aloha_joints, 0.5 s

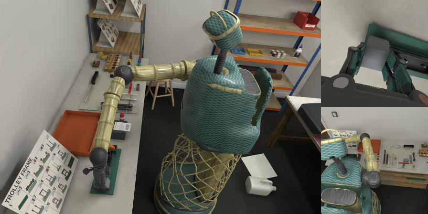R joints 94 -16 66 75 101 67 86, 620 389 82, 0 -1 -100, 1 -100 1, 48. Torso joints 707. Base. Camera 399 1040 1223, -5 -75 -65, -99 -2 10
[1.645, -0.274, 1.143, 1.301, 1.771, 1.171, 1.508, 0.43, 0.707, 0.000, 0.000, 0.000]

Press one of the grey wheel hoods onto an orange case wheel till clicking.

[1.647, -0.264, 1.144, 1.319, 1.763, 1.156, 1.517, 0.60, 0.707, 0.000, 0.000, 0.000]
